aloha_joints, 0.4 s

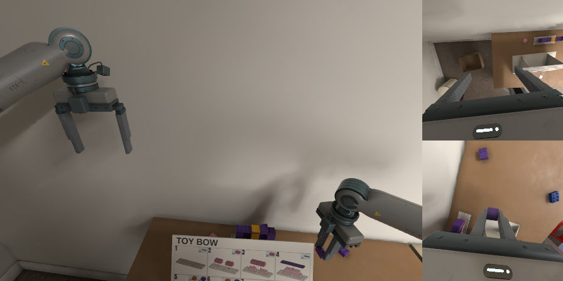R joints 56 61 -69 110 -107 87 -52, 525 -370 923, -1 2 -100, -99 -16 1, 30. L joints 98 47 -70 95 -81 115 -128, 599 312 1279, 0 0 -100, 0 -100 0, 128. Torso joints 819. Base. Camera 146 1 1569, 86 2 -50, 2 -100 0
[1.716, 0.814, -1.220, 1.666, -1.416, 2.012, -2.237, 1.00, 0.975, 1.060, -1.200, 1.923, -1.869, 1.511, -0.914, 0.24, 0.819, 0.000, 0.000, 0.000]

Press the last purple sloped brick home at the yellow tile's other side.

[1.716, 0.815, -1.219, 1.669, -1.415, 2.012, -2.235, 1.00, 1.086, 0.704, -1.235, 1.726, -1.922, 1.626, -0.654, 0.16, 0.819, 0.000, 0.000, -0.001]
